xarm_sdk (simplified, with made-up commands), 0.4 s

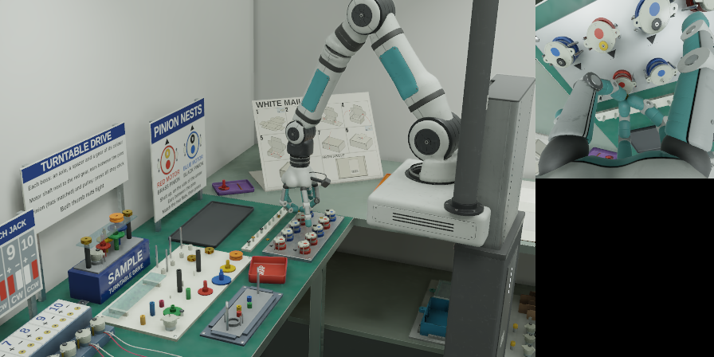R 469 -59 47, 0 1 -100, 93 38 1, 5, tips 0 -10 132, 102 -34 138, 7 9 133, -7 9 133, -105 -34 136. Camera -348 1736 885, 43 -83 -35, -89 -46 0
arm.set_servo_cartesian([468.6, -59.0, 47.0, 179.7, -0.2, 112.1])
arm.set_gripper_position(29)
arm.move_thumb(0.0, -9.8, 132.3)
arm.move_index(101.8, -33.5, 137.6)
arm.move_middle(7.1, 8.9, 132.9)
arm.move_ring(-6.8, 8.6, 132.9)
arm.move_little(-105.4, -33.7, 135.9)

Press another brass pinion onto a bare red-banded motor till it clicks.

arm.set_servo_cartesian([467.8, -59.6, 37.7, 179.8, -0.1, 105.3])
arm.set_gripper_position(0)
arm.move_thumb(0.0, -7.8, 131.2)
arm.move_index(101.5, -33.5, 137.8)
arm.move_middle(5.3, 7.3, 132.2)
arm.move_ring(-4.7, 6.6, 131.7)
arm.move_little(-105.3, -33.6, 136.0)
